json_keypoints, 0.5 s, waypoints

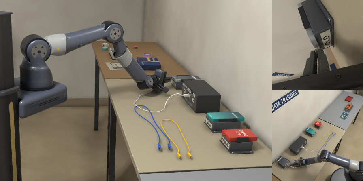R 758 -322 54, 98 -14 -11, -9 11 -99, 6. Base. Camera -1223 -1277 696, 82 48 -31, 52 -85 5
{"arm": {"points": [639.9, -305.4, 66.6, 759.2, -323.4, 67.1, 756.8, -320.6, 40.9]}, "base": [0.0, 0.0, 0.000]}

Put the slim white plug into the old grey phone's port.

{"arm": {"points": [648.1, -308.0, 65.4, 767.2, -325.6, 64.2, 765.6, -323.7, 44.1]}, "base": [-0.1, 0.1, 0.000]}
